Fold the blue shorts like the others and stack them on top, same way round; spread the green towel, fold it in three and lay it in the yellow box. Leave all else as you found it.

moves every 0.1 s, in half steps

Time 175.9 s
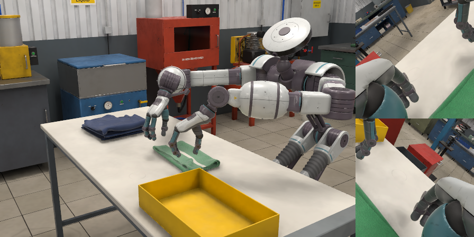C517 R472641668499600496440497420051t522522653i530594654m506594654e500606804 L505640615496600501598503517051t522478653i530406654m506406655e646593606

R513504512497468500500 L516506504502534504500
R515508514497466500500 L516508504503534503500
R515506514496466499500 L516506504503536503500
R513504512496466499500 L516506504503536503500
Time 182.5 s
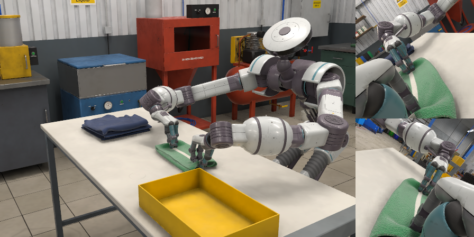C517 R489656677516595472547468418006t521537654i528562654m506565655e504633813 L518656624484595528546532417004t519462653i526437654m505439655e642622609

Lt505470490i502519492
Rt504536487i500480491 L497508500t505469490i502520492
R499504499 L497506500
R500500497 L499502501i502521491
R500496497 L500498503499500499500t504468489i496520491
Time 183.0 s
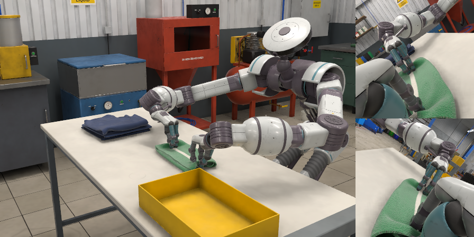C517 R489656676516595472547468418006t521538654i529564655m506565655e504633813 L517656624484595528546532417003t521462654i532439655m505439655e642622609

R500490497501502501500 L500492503
R500484500 L499486501
R500482500501500501500t503534488 L499482501499500499500e501484499
R500478500 L499478501e500480497
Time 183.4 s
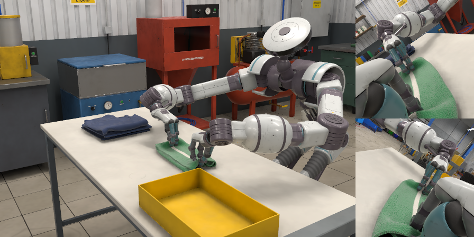C517 R489653676515595473547469417005t521539654i529564655m506565655e504631813 L517653625485595527547531417002t520462654i530438655m505439655e642620609

R500472497504500501500 L499472501497498497500
R500466497506498503500m501489494 L500468500496498496500
R498460496506498503500e494466486 L497460500494498497500t504468489
R496456496506498503500e492462485 L497456500494500497500
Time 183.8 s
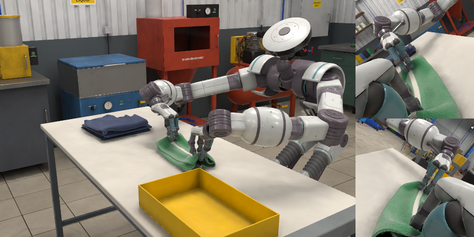C517 R489646676514596476548472417005t521539654i529564655m505564655e502627810 L517646625486596524548528417002t520461654i530438655m505439655e641615608

R494450495506500505500 L496452502494500497500
R494452495507500504500 L497450500493498496500
R494450495507498504500m501489495 L497448500493498496500
R494450495507498504500 L497448500494498497500e489464500
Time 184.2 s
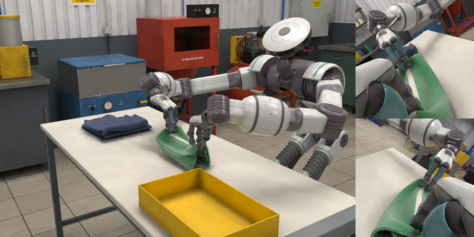C517 R487636675512597480549477416005t521539654i529564655m505564655e501619806 L516636625488597519549523416002t520461654i530438655m505439655e639609608

R495450493506498505500 L497452500496498496500e490462502
R496452496504498504500 L497452500494498495500
R496454496506498503500 L497454500493498496500
R496456496507498504500 L496456502494498497500
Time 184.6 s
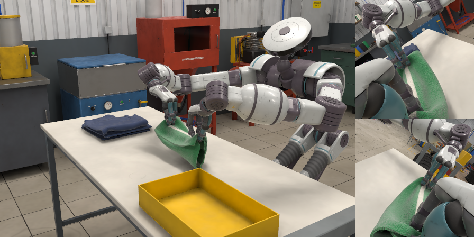C517 R486626674510598484551482416005t522538654i529564655m505564655e501612801 L516626625491598515551518416001t520461654i530438655m505439655e637602609

R495456493506500505500e499462480 L497458500494498497500
R496460496504500504500e498462482 L499460499496498496500
R497462497506498503500t503535487 L497462500494500497500
R496468499 L497468500494500497500
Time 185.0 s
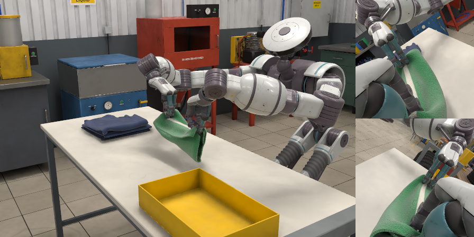C517 R486617673507599488552486416005t522538654i529564655m505564655e500605797 L515618625493599512552514416001t520461654i530438655m505439655e635597610

R496472496503500503500 L499472499
Ri500478490 L499484499499498499500
R500494500
hold
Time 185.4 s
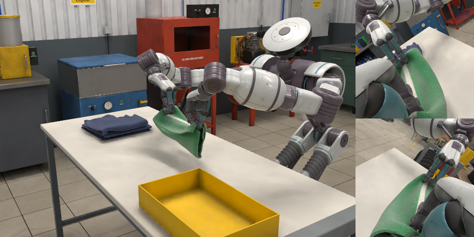C517 R485614673506599489553488416005t522538654i529564655m505564655e501603796 L515614624493599510553512416001t520461654i530439655m505439655e634595611

L500500500
hold
hold
hold
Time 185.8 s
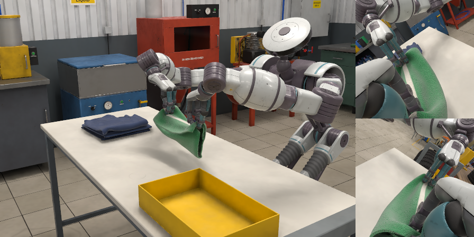C517 R485614673506599489552488416005t522538654i529564655m505564655e501603796 L515614624493599510553512416001t520461654i530439655m505439655e634595611

R499500501
hold
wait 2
R499512499 L500502500499500499500
R500524497499500499500 L499504501
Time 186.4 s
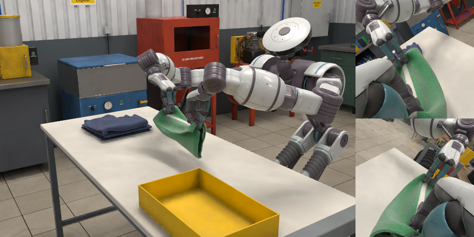C517 R485614673506599489552488416005t522538654i529564655m505564655e501603796 L515614624494599510553512416001t520461654i530439655m505439655e633595611

R498536496 L497506503497500497500e499492501
R497540497497500497500 L497508503497500497500e499492501
R500546497497500497500 L499508504496500499500
R501548499496500499500 L499512504494500497500
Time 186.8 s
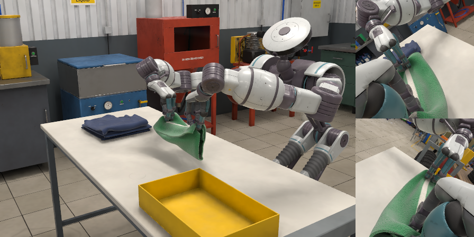C517 R485623672508599487552485416005t522538654i529564655m505564655e501609797 L515616625495600508553509416001t520461654i530439655m505439655e633594611

R503552497494500497500e501532514 L497514503494500497500
R501552496494500497500e500528511 L497514503496500496500
R500552497496500496500 L497516506496500496500
R500550500496500496500 L497516506494500497500
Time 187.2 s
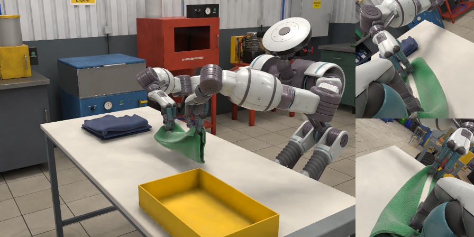C517 R485634671510598484552481417005t522539654i529564655m505564655e501615799 L514619626497600504553505415001t520461654i530439655m505439655e632594611

R500550503494500497500 L499518504
R501546501494500497500 L499518504497500497500
R503544503494500497500 L499520504
R504540504496500496500e504526517 L499520507499500499500
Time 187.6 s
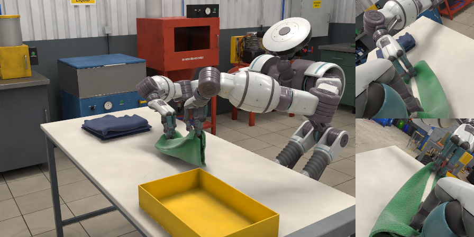C517 R485644671512597480552477418005t522539654i529564655m505564655e502623802 L514623627499600502553502415001t520461654i530439655m505439655e632596611

R506538505496500496500e504522517 L499522507499500499500
R507534507496500496500 L500522506
R506528505 L500520506497500500500
R506524505496500499500 L500518506
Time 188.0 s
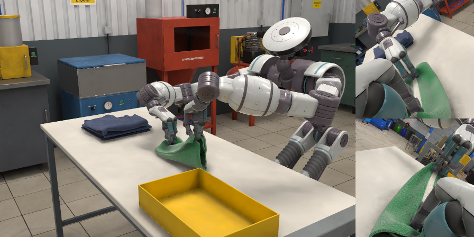C517 R487651672514596477551473418005t522539654i529564655m505564655e503628805 L514628628499600501553501415001t520461654i530439655m505439655e632598611

R507520504496500499500 L500514506499500499500
R504516504497500497500 L502512504e501496499
L500506503499500499500
hold
